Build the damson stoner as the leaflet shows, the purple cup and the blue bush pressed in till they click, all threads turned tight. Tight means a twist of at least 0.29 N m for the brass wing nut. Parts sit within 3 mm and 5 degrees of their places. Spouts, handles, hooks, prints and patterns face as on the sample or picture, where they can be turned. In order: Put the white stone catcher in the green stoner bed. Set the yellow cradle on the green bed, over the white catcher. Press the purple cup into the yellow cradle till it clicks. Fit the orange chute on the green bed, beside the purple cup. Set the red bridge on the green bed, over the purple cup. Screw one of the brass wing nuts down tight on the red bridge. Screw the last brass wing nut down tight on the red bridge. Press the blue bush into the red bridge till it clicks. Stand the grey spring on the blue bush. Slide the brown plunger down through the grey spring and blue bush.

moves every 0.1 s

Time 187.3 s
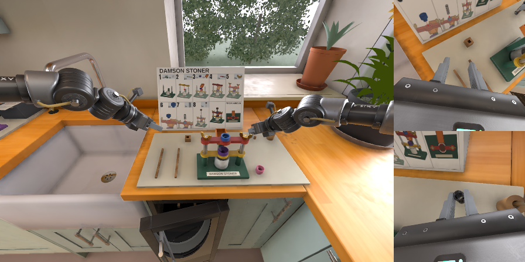C538 R571610393477572565594499534020e627540305 L460591372546574549573500431041e381521300

R488454489500493500500
R480451481500491500500
R473451473500490500500
R469455469500490500500
R466459466500489500500
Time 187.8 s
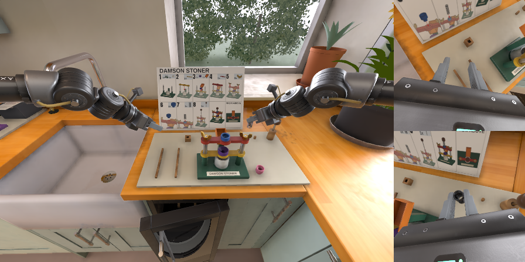C538 R560588383467572562588499547020e628527300 L460590372546574549573500431041e381521300

R463463464500489500500e496473490
R462466462500489500500
R461469460500490500500
R460472459500489500500
R459475458499489500500
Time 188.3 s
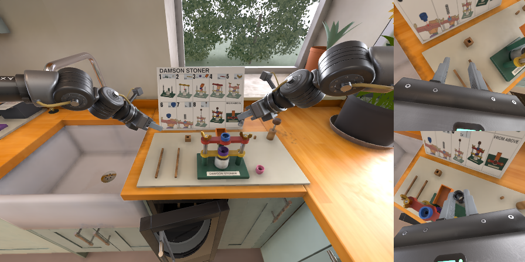C538 R542573365457572555578499562020e626515296 L460590372546574549573500431041e381521301

R460480460499490500500
R463485463500491500500
R468493467500492500500e487485500
R475499474500493500500
R484505484
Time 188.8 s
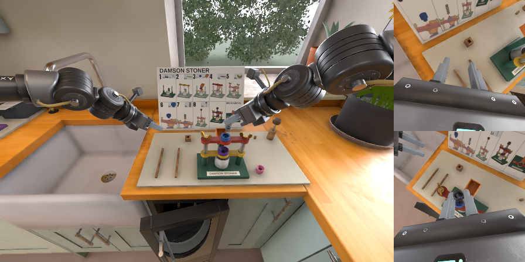C538 R527568349451572549570499572020e620508296 L460590372546574549573500431041e381521301

R492507492500497500500
R498506498
hold
hold
hold
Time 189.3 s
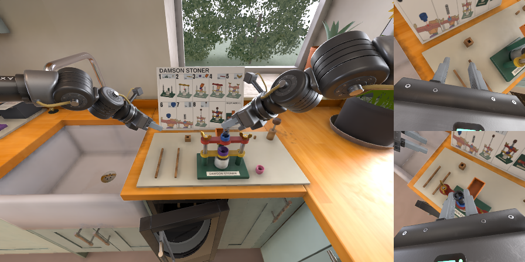C538 R526570348450572548568499573020e619508296 L460590372546574549573500431041e381521300

hold
R500501499499500500500
R501503499499500501500
R501505499499500501500
R501505500
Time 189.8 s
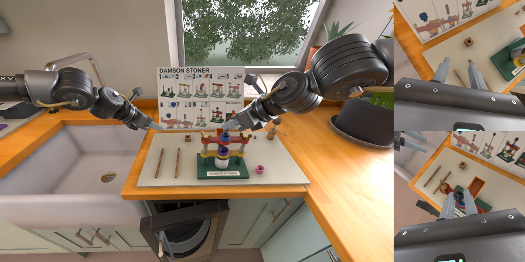C538 R526572348449572548568500573020e619509297 L460590372546574549573500431041e381521300

R500505500
R500506500
R500506499
R500506500
R500504500
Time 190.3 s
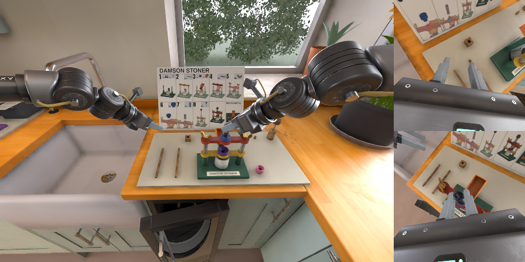C538 R526574348449572547568500573020e619511298 L460590372546574549573500431041e381521300

hold
hold
R500500500500500500510
hold
hold
hold
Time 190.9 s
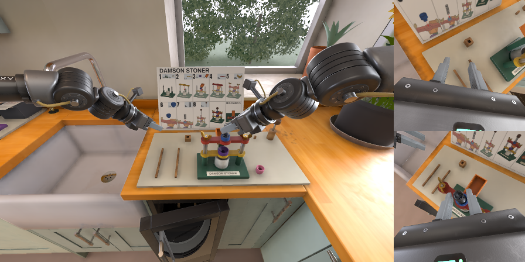C538 R526575348449572548568500573030e619511298 L460590372546574549573500431041e381521300

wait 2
R501498499
R503495497
R508491495
R519489496
R532489499
